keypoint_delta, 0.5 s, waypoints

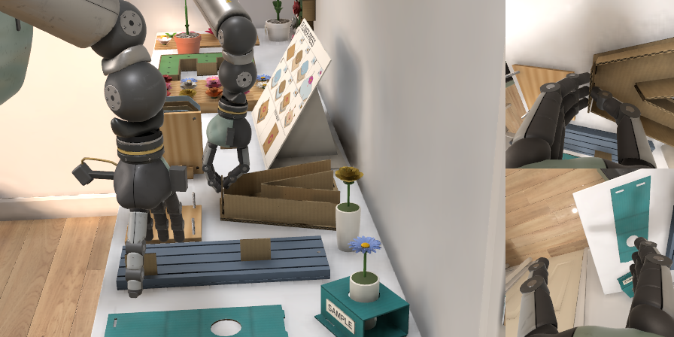R -155 545 1003, 0 100 0, 15 0 99, 126, tips 0 -75 145, 23 74 147, 0 74 147, -23 74 147. L -85 703 1612, -18 98 0, 98 18 4, 0, tips 0 9 144, 23 -7 146, 0 -6 147, -23 -6 146. Camera 771, -1 39 92, 100 3 0

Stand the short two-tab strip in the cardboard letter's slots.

R500500500499500500500500500 L499509500t500481490i500509495m500512495r500511496
